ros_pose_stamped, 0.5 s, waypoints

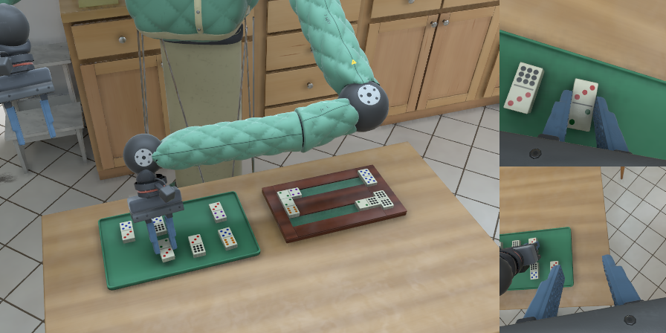R 741 -190 1163, 48 26 -84, 48 -88 0, 47. L 769 41 893, 45 21 -86, 43 -90 0, 27. Camera 1547 276 1809, -76 -5 -65, -7 100 1
right_pose: {position: {x: 0.7408, y: -0.1903, z: 1.1631}, orientation: {x: -0.929, y: -0.237, z: -0.277, w: 0.071}}
right_gripper: {position: 0.0467}
left_pose: {position: {x: 0.7693, y: 0.0409, z: 0.8926}, orientation: {x: -0.942, y: -0.214, z: -0.254, w: 0.056}}
left_gripper: {position: 0.0267}

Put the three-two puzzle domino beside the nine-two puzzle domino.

right_pose: {position: {x: 0.7401, y: -0.1896, z: 1.1637}, orientation: {x: -0.928, y: -0.237, z: -0.277, w: 0.071}}
left_pose: {position: {x: 0.7217, y: 0.1524, z: 0.9529}, orientation: {x: -0.964, y: -0.006, z: -0.267, w: 0.010}}
left_gripper: {position: 0.0190}
